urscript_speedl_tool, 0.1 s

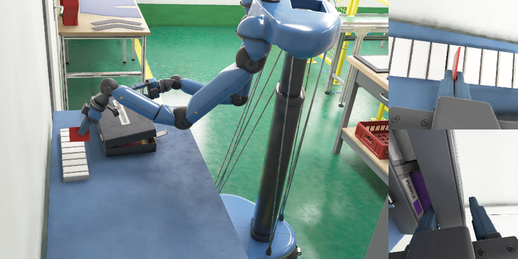R -220 1001 2050, -93 21 -31, -20 -98 -7, 52. L -385 980 1628, -49 87 -11, -22 0 97, 6. Base. Camera 1102, 4 50 87, 100 -8 0

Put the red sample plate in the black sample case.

speedl(in_tool([0.000, 0.000, 0.000, 0.00, 0.00, 0.00]), a=5) # right
rq_move(115) # right
speedl(in_tool([-0.020, -0.189, -0.034, -0.07, 0.00, 0.10]), a=5) # left
rq_move(246) # left
set_base([0.000, 0.000, 0.00])
